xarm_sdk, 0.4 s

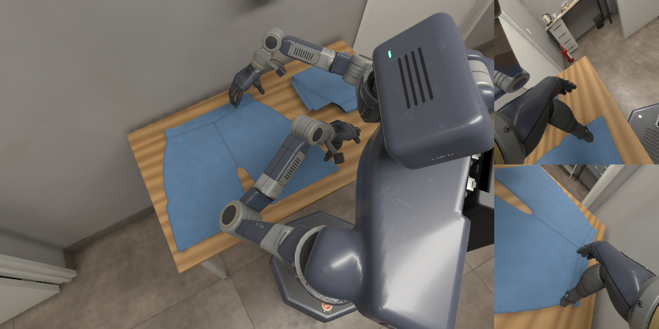R 512 -314 905, 0 0 -100, 60 80 0, 96, tips 15 -12 123, 21 106 124, 4 106 125, -13 107 122, -28 104 102. L 128 -213 941, -13 -7 -99, 57 81 -14, 96, tips 15 12 123, 21 -106 124, 4 -106 125, -13 -107 122, -28 -104 102. Base. Camera 147 324 1794, 25 -38 -89, -90 -43 -7
right.set_servo_cartesian([511.7, -313.7, 904.5, -179.9, 0.1, 142.8])
right.set_gripper_position(850)
right.move_thumb(14.9, -12.0, 123.1)
right.move_index(21.1, 105.7, 124.2)
right.move_middle(4.0, 106.3, 125.3)
right.move_ring(-12.5, 106.7, 121.6)
right.move_little(-28.1, 104.4, 102.2)
left.set_servo_cartesian([127.7, -213.3, 940.8, -172.2, -3.8, 144.4])
left.set_gripper_position(850)
left.move_thumb(15.0, 12.0, 123.1)
left.move_index(21.1, -105.7, 124.2)
left.move_middle(4.0, -106.2, 125.3)
left.move_ring(-12.5, -106.9, 121.5)
left.move_little(-28.1, -104.4, 102.2)
base.move(0.0, 0.0, 0.0)

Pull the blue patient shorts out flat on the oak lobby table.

right.set_servo_cartesian([511.6, -313.7, 904.2, -179.9, 0.1, 142.8])
left.set_servo_cartesian([149.4, -200.6, 914.2, -177.8, -0.7, 143.3])
base.move(0.0, 0.1, 0.0)
